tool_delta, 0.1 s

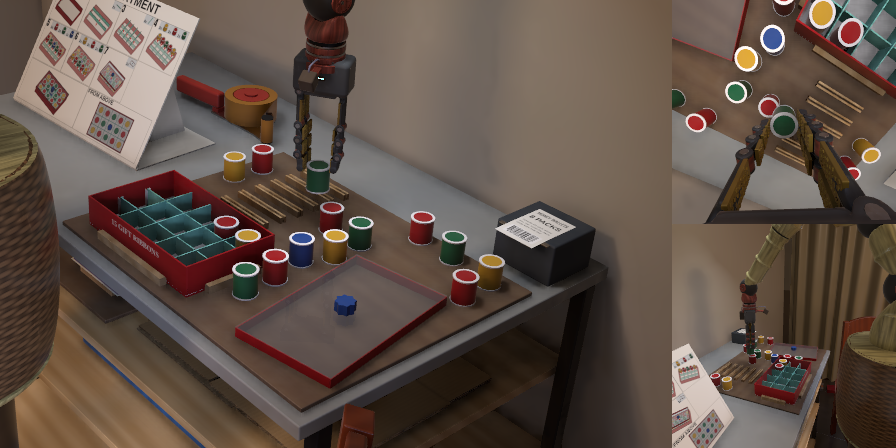R 24 778 1624, 1 100 1, -96 0 27, 39. Base. Camera 913, 3 49 87, 100 -7 0

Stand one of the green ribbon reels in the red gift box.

R528544502499501500491 B500500500
